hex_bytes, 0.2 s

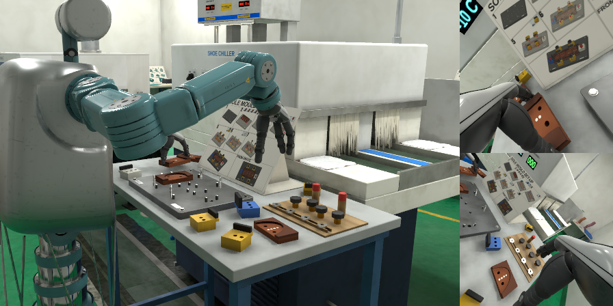R 99 227 979, 0 100 0, 60 0 80, 96, tips 15 -12 123, 21 106 124, 4 106 125. L -206 403 1619, 0 100 0, -66 0 -75, 96, tips 16 14 122, 21 -109 123, 4 -108 123. Base. Camera 442, 0 23 97, 100 -1 0

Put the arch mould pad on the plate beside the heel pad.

8008008008008008000008008008008008008008008008008B488C669800803838091800800800800800800800800800800800800
